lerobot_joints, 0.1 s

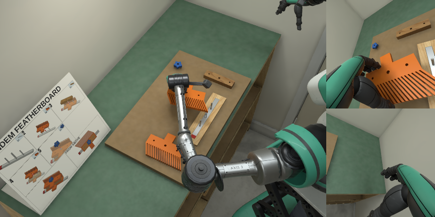R joints 113 52 -65 102 -103 98 -134, 533 -204 1149, 0 0 -100, 100 0 0, 96, tips 15 -12 123, 21 106 124, 4 106 125, -13 107 122, -28 104 102. L joints 108 75 -88 102 97 -62 -8, 545 307 981, 1 2 -100, -83 56 0, 88, tips 15 5 125, 21 -96 126, 4 -100 125, -13 -104 121, -28 -96 107. Torso joints 196. Base. Camera -220 853 2109, 52 -32 -79, -52 -85 0
{"right_j1.pos": 112.9, "right_j2.pos": 52.0, "right_j3.pos": -64.8, "right_j4.pos": 102.5, "right_j5.pos": -103.5, "right_j6.pos": 98.2, "right_j7.pos": -133.8, "right_grip.pos": 100, "right_thumb_x.pos": 14.9, "right_thumb_y.pos": -12.0, "right_thumb_z.pos": 123.1, "right_index_x.pos": 21.1, "right_index_y.pos": 105.6, "right_index_z.pos": 124.2, "right_middle_x.pos": 3.9, "right_middle_y.pos": 106.3, "right_middle_z.pos": 125.3, "right_ring_x.pos": -12.5, "right_ring_y.pos": 106.7, "right_ring_z.pos": 121.6, "right_little_x.pos": -28.1, "right_little_y.pos": 104.4, "right_little_z.pos": 102.2, "left_j1.pos": 108.4, "left_j2.pos": 75.4, "left_j3.pos": -88.0, "left_j4.pos": 102.5, "left_j5.pos": 97.3, "left_j6.pos": -62.3, "left_j7.pos": -7.8, "left_grip.pos": 91, "left_thumb_x.pos": 15.1, "left_thumb_y.pos": 4.6, "left_thumb_z.pos": 125.0, "left_index_x.pos": 21.0, "left_index_y.pos": -96.0, "left_index_z.pos": 126.0, "left_middle_x.pos": 3.7, "left_middle_y.pos": -100.2, "left_middle_z.pos": 125.1, "left_ring_x.pos": -12.5, "left_ring_y.pos": -103.9, "left_ring_z.pos": 121.5, "left_little_x.pos": -28.2, "left_little_y.pos": -96.0, "left_little_z.pos": 106.6, "t1.pos": 196.0, "forward.pos": 0.0, "left.pos": 0.0, "turn_left.pos": 0.0}

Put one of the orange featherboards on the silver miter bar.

{"right_j1.pos": 112.9, "right_j2.pos": 52.1, "right_j3.pos": -64.8, "right_j4.pos": 102.5, "right_j5.pos": -103.5, "right_j6.pos": 98.2, "right_j7.pos": -133.8, "right_grip.pos": 100, "right_thumb_x.pos": 14.9, "right_thumb_y.pos": -12.0, "right_thumb_z.pos": 123.1, "right_index_x.pos": 21.1, "right_index_y.pos": 105.6, "right_index_z.pos": 124.3, "right_middle_x.pos": 3.9, "right_middle_y.pos": 106.3, "right_middle_z.pos": 125.3, "right_ring_x.pos": -12.6, "right_ring_y.pos": 106.7, "right_ring_z.pos": 121.6, "right_little_x.pos": -28.2, "right_little_y.pos": 104.3, "right_little_z.pos": 102.2, "left_j1.pos": 105.5, "left_j2.pos": 72.8, "left_j3.pos": -85.0, "left_j4.pos": 96.9, "left_j5.pos": 111.1, "left_j6.pos": -67.4, "left_j7.pos": -32.9, "left_grip.pos": 76, "left_thumb_x.pos": 13.6, "left_thumb_y.pos": -26.9, "left_thumb_z.pos": 126.3, "left_index_x.pos": 20.1, "left_index_y.pos": -79.6, "left_index_z.pos": 127.9, "left_middle_x.pos": 3.7, "left_middle_y.pos": -88.7, "left_middle_z.pos": 125.9, "left_ring_x.pos": -12.0, "left_ring_y.pos": -98.7, "left_ring_z.pos": 122.5, "left_little_x.pos": -28.2, "left_little_y.pos": -96.0, "left_little_z.pos": 106.7, "t1.pos": 196.0, "forward.pos": 0.1, "left.pos": 0.0, "turn_left.pos": 0.0}
